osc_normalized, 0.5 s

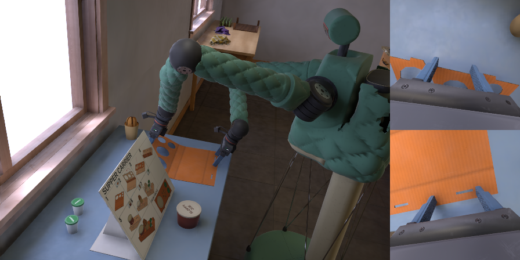R 453 248 17, 38 18 -91, 43 -90 0, 90. L 727 443 67, 26 26 -93, 44 -89 -13, 72. Base. Camera -243 1596 972, 47 -75 -47, -82 -57 10

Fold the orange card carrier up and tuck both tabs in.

[-0.002, 0.000, 0.001, 0.000, 0.000, 0.000, -0.64, -0.386, -0.191, 0.342, -0.196, -0.147, -0.167, -0.31, 0.000, 0.000, 0.000]
